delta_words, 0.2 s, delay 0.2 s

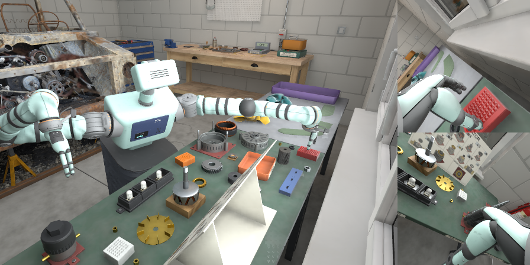R -419 438 664, -7 99 10, 59 12 -80, 81, tips 13 -10 103, 18 89 104, 3 90 105. L 537 548 1018, 0 100 0, -61 1 -79, 64, tips 13 -5 106, 20 -80 106, 5 -82 105. Base. Camera 606, 1 43 90, 100 -1 0

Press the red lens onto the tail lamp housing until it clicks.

R right 0t500500500 L left 4 down 13 near 5 tipaway 0 open 12t500509499i500496499m500498499
